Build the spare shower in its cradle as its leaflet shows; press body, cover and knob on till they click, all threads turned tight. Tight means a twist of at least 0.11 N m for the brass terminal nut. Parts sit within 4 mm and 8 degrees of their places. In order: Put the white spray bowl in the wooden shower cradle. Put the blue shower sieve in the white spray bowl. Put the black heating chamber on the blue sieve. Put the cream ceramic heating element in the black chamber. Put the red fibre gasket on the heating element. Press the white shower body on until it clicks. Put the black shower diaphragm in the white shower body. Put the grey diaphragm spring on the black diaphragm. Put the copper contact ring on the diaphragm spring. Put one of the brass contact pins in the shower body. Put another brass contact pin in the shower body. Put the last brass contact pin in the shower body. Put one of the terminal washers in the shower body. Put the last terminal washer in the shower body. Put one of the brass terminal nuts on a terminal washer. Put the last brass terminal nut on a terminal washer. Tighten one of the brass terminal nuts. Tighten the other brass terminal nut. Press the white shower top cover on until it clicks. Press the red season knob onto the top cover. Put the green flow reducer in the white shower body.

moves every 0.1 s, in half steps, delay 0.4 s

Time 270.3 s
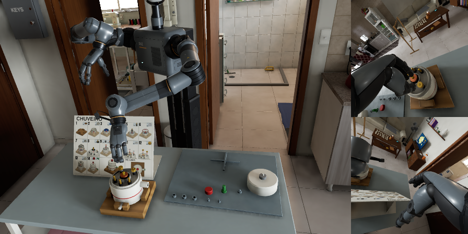C528 R398605554500600501435500424096t517487622i529606623m506607625r482607621e356570641 L428666476501600500488501599019t517471623i525436624m506435625r487460567e510599528

L502510501e498498499
hold
hold
hold
L499508502
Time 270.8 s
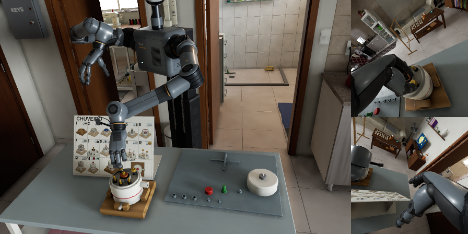C528 R398605554500600501435500424096t517487622i529606623m506607625r482607621e356570641 L426674476501600499491501600019t517471623i525436624m506435625r487460567e508602529

L501516503t500498500i500502500m500503500
L502522501502500501500t500496500i500504500m500505500
L502520501502504501500t500496500m500505500
L502512501500518500500t500496500i500504500m500500499
L501504503500540500500t500498500i500501500m500502499
